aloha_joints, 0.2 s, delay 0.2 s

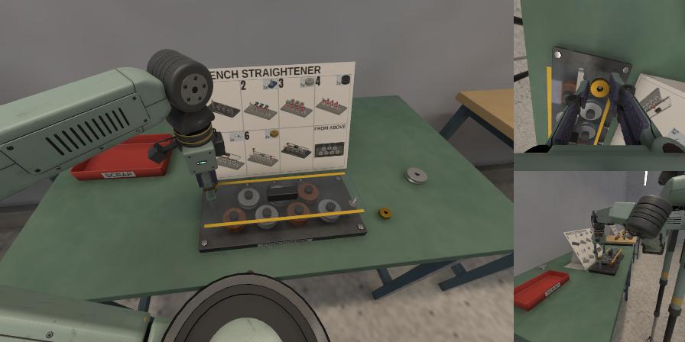R joints -84 111 68 132 60 91 -153, 538 64 110, 0 1 -100, 98 20 0, 32. Torso joints 619. Base. Head -7 49. Camera 234 -9 496, 66 -8 -75, -12 -99 0
[-1.472, 1.945, 1.187, 2.295, 1.047, 1.595, -2.676, 0.26, 0.619, 0.000, 0.000, 0.000, -0.120, 0.849]

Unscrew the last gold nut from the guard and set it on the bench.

[-1.413, 1.806, 1.136, 2.299, 1.105, 1.722, -2.020, 0.32, 0.620, 0.000, 0.000, 0.000, -0.121, 0.848]
